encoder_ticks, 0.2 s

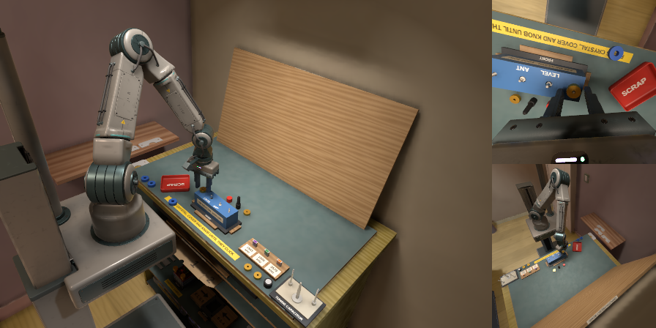R joints -50 37 -46 134 59 32 116, 411 65 920, 0 2 -100, -33 94 1, 38. Torso joints 595. Base. Camera -179 -739 1700, 59 58 -56, 73 -68 7
1483,2470,1524,3574,2715,2409,3373,38,595,0,0,2048

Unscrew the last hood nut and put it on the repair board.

1497,2482,1545,3573,2737,2395,3354,38,595,0,0,2048
